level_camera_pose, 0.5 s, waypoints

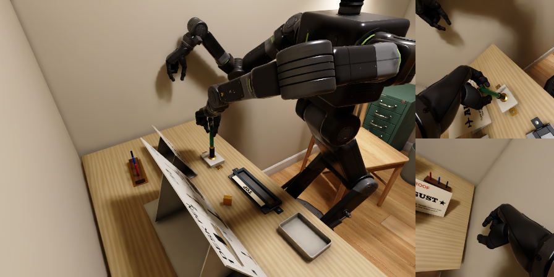R -145 365 1006, 0 100 0, -97 0 -23, 12, tips 15 28 125, 15 65 125, 6 44 75, -10 40 66, -21 39 59. L 2 487 752, -1 100 -1, 44 0 -90, 19, tips 15 -30 124, 24 -64 125, 6 -64 125, -10 -40 66, -21 -39 60. Base. Camera 633, -2 57 82, 100 3 0
R464591501500600500403500477012t500500500i500500500m500500500r500500500l500500500 L500622438499600499544500410019t500500500i500500500m500500500r500500500l500500500 B500500500

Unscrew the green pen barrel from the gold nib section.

R464591501500600500403500477011t499500499r500500501 L500622438500600500470500405020m500499500r500499500
